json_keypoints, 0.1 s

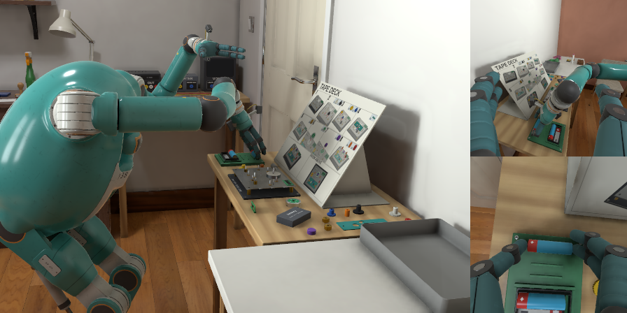R 510 219 34, 45 13 -88, 42 -91 8, 60, tips 0 -38 146, 12 37 147, -12 40 147. L 384 331 334, 56 -82 -7, -83 -56 0, 126, tips 0 75 145, 12 -74 147, -12 -74 147. Base. Camera 559 -1423 497, -7 96 -28, 100 8 2
{"right": {"points": [456.1, 203.2, 140.3, 493.3, 254.9, 31.1, 526.7, 182.6, 37.4], "thumb": [0.0, -38.5, 145.8], "index": [11.5, 36.7, 146.6], "middle": [-11.5, 40.4, 146.7]}, "left": {"points": [316.1, 429.6, 342.6, 323.2, 289.6, 334.0, 443.9, 372.0, 334.5], "thumb": [0.0, 75.2, 145.4], "index": [11.5, -74.1, 146.5], "middle": [-11.5, -74.1, 146.5]}, "base": [0.0, 0.0, 0.000]}

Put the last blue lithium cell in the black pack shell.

{"right": {"points": [456.1, 203.1, 140.3, 496.9, 247.2, 31.8, 523.2, 190.2, 36.8], "thumb": [0.0, -32.0, 144.8], "index": [11.5, 34.2, 146.6], "middle": [-11.5, 35.8, 146.7]}, "left": {"points": [316.1, 429.6, 342.6, 323.2, 289.6, 333.9, 443.9, 371.9, 334.4]}, "base": [-0.1, -0.2, 0.000]}
